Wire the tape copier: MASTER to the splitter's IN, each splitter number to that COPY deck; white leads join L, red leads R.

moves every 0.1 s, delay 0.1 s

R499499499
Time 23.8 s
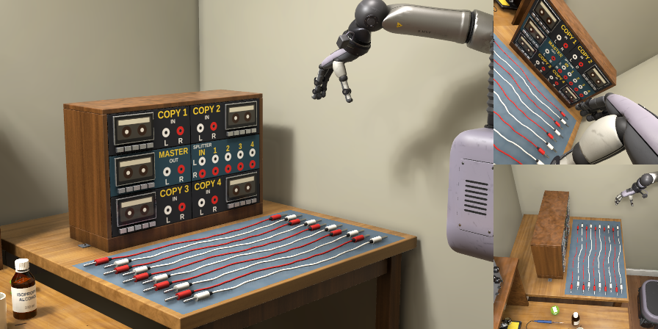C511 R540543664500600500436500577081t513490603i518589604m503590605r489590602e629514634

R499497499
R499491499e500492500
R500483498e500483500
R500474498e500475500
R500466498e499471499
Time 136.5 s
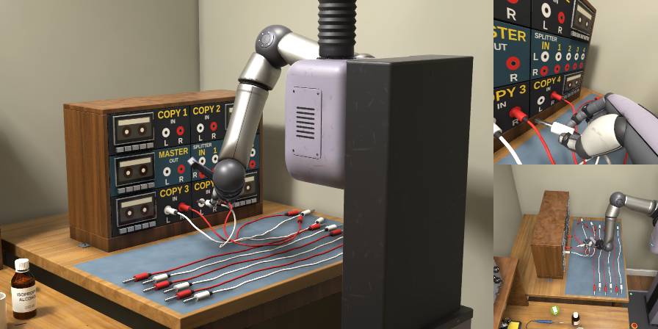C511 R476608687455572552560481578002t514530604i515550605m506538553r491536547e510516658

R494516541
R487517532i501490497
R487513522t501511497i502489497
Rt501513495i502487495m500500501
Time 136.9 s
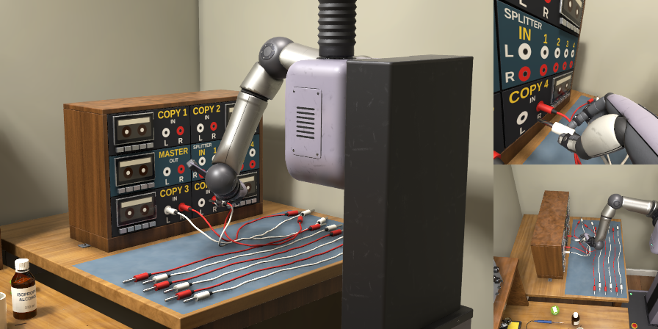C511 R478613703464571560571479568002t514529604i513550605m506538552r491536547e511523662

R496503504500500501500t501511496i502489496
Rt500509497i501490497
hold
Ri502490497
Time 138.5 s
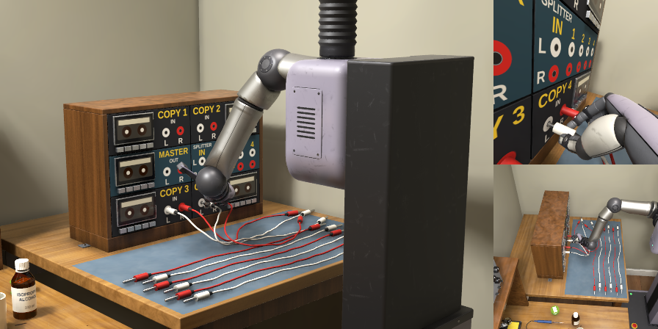C511 R470615711460570559568479570002t513529604i513550605m506538553r491536547e510528662

Rt503517493i504482492
R498500501t503519492i504480491
Rt503521491i500478489
Rt505521491
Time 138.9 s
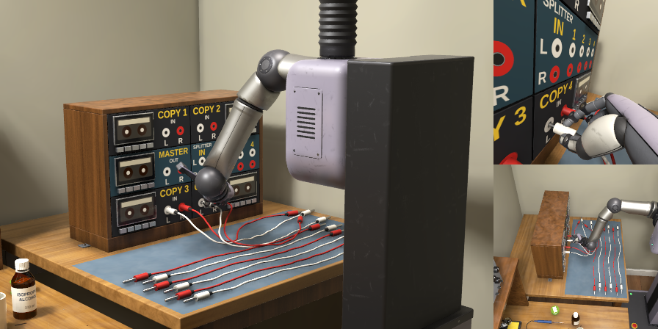C511 R470615712460570559568479570000t512530604i520548605m506538553r491536547e510529662

Rt508521491i503480491
Rt505514495i501487495
R501502498t501503499i501497499
R502503497t497498500i501501500
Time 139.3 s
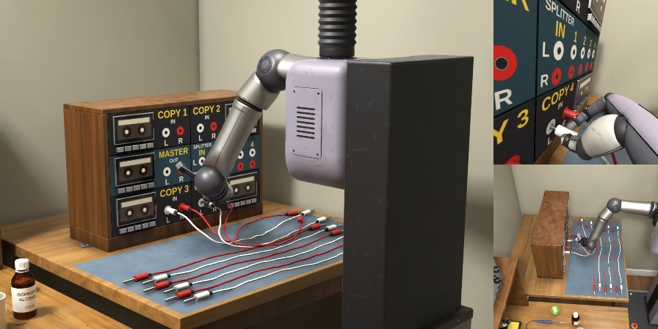C511 R469615712460570560568479570000t513530604i513548605m506538553r491536547e510529662

R503503497t497497500i501502500
R504502495t497497500i500502500
R508501491
R510499488t499499500
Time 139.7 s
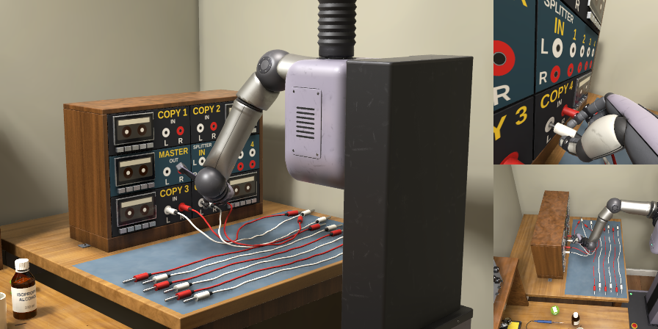C511 R470615711460570559568479570005t511527604i514552605m506538553r491536547e510529662

R509498490t500499500
Ri500499499
R502499497
Rt501499500i499501500m500499504r500499504
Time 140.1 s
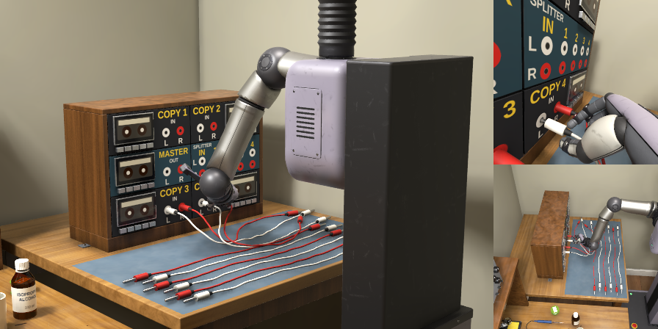C511 R472615709460570559568479570006t510526604i514552605m506538553r491536547e510527662

Ri499502501m500499506r500498505
Rt502500501i499502501m499499508r500498508
Rt502503501i500497501
Rt501504500i500496500
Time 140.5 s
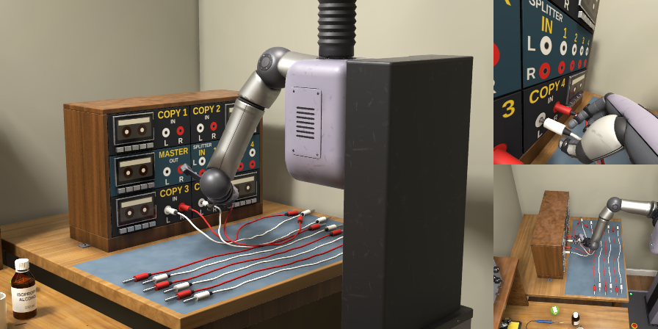C511 R472615708460570559568479570007t512525604i513554605m506536559r491534553e510527662

R500500499t500505500i500494500
Rt500505500i500494500
Rt500504500i500494500
Rt500505500i500499499
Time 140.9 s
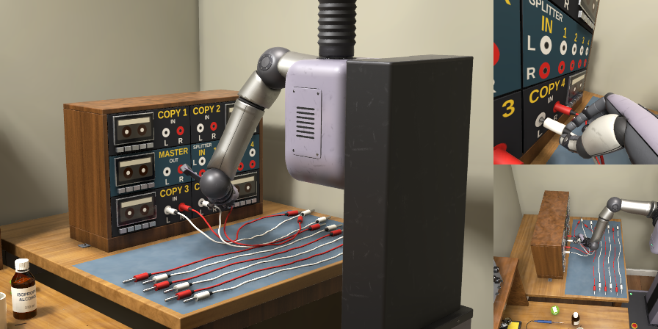C511 R473616708460570559568479570000t512530605i513549606m505536562r491533556e510527662

Rt500505498i501492497r500500499
Rt501512495i502486494m500500498r500500498
Rt502518492i504478491m500500497r500500497
Rt502518492
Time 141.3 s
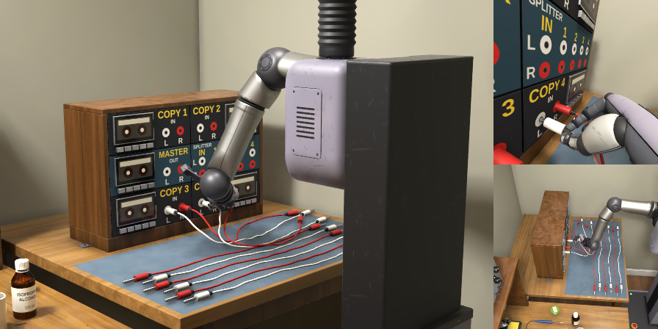C511 R473616708460570559568479570000t513532604i513547606m505536561r491534555e510527662

Rm500500497r500500498
Rr500500498
Rm500500497r500500498
hold
R497499502t502518493m500500497r500500498
R493499506
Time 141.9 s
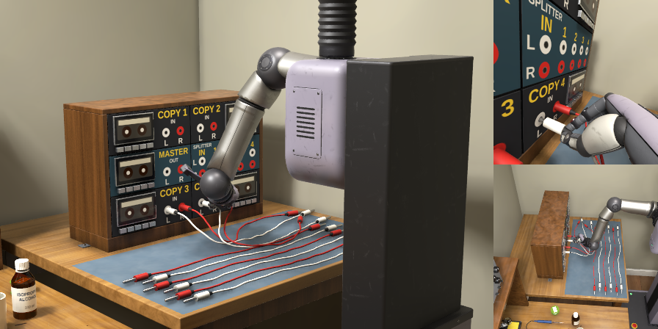C511 R473616708460570559568479570000t513532604i514546606m505536556r491534551e510527662

R490499509m500500498r500501498
R487499512
R487499511m500501499r500501498
hold
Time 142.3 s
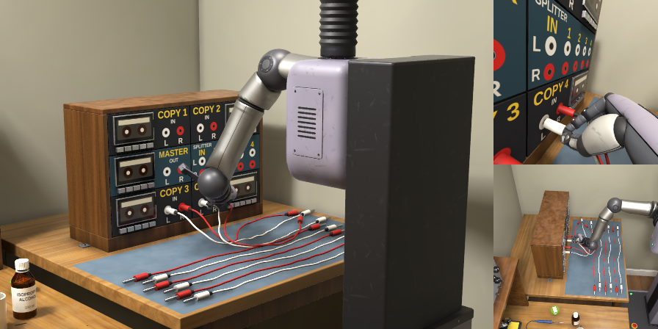C511 R471616710461570559568479570000t512532604i514546606m505537554r491534549e510529662

R493499505
Rr500501499
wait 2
R496499502t503517493i503481491
R499499499t502509496i502490495m500500502r500499503
